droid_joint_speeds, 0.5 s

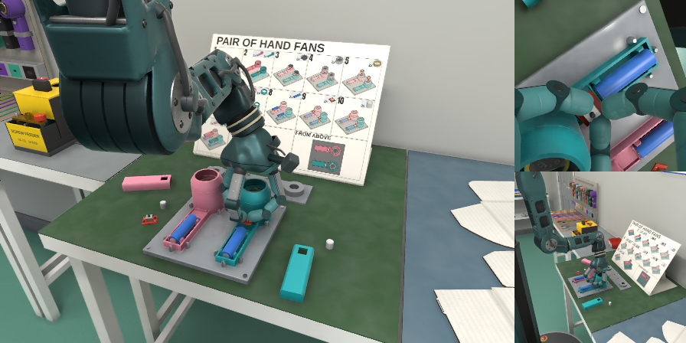R joints -37 -1 87 -34 -93 -114, 285 94 40, -33 -17 -93, -79 58 18, 11, tips 0 -15 136, 9 5 134, -13 8 136. Torso joints 808. Base. Camera -22 -266 422, 59 62 -51, 72 -69 0

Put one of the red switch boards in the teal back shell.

[-0.01, 0.02, -0.12, -0.01, 0.07, 0.08, 1.00, 0.000, 0.000, 0.000, 0.000, 0.000, 0.000, 0.001, -0.003, -0.001, 0.000, 0.000, 0.000, 0.000]
